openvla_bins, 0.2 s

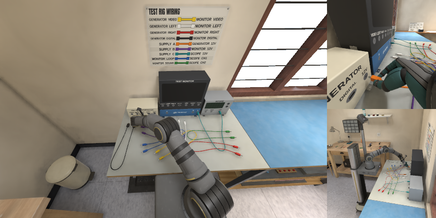R -74 62 883, -2 0 100, 100 -2 2, 2, tips 15 30 104, 13 50 105, 5 38 52. Base. Head -3 45. Camera 718, 0 -71 -71

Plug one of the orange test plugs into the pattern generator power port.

127 125 131 128 128 128 0 127 127 128 129 127 127 128 128 128 128 128 128 128 128
